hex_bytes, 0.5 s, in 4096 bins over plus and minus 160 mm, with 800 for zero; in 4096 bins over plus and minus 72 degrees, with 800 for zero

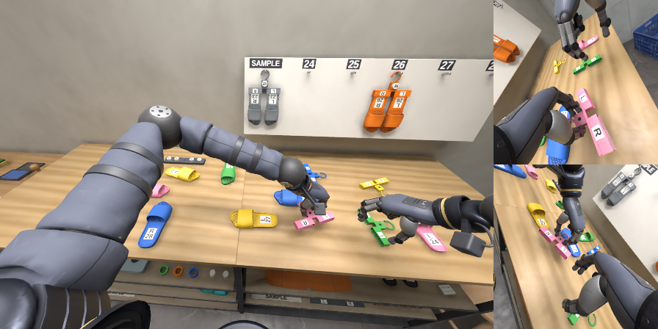R 352 413 230, -2 100 1, -51 -2 86, 60, tips 15 9 124, 24 84 125, 6 84 125, -10 40 66, -21 39 59. L 208 466 316, 0 100 0, -94 0 -33, 23, tips 15 -27 124, 24 -65 125, 7 -66 125, -10 -42 56, -22 -42 51. Base. Head 19 40. Camera 542, 0 64 77, 100 0 0

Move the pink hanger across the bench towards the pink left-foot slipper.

8008008008008008005F08008008008008008008008008008008008008008008008F87D0AAC7FA7FA7FAE82800800800800800800800800800800800800800800800800800800800800
